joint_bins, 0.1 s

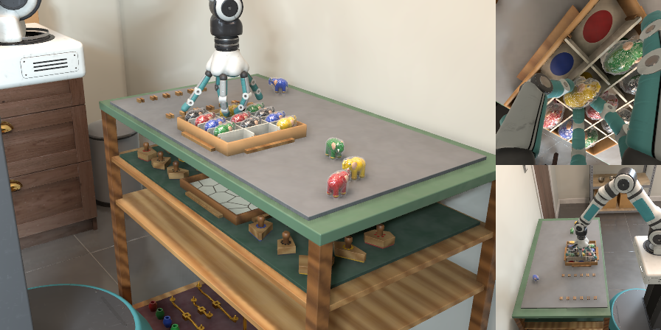R joints 20 33 116 0 31 79, 501 -159 63, 1 0 -100, -16 -99 0, 31, tips 0 -23 147, 104 -34 136, 15 19 147, -14 19 147, -103 -34 138. Torso joints 679. Base. Camera -307 -1413 522, 53 76 -38, 82 -57 0

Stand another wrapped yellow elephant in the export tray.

128 128 128 128 128 128 49 128 127 128 128 128 128 128 129 128 128 128 128 128 128 129 128 128 128 128
